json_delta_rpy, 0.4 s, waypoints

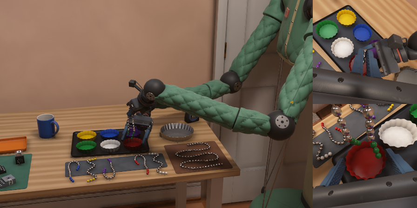R 905 242 31, 35 74 -57, 91 -42 0, 89. L 913 251 167, 45 -54 -71, -77 -64 0, 8. Camera 924 1982 908, -6 -93 -37, -100 7 0

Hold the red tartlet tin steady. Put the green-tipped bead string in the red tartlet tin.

{"right": {"position": {"x": 0.2, "y": 0.4, "z": -0.4}, "grip": 0.77}, "left": {"position": {"x": -5.6, "y": 3.1, "z": -41.8}, "rotation": {"roll": 0.3, "pitch": 0.3, "yaw": 0.0}, "grip": 0.05}}
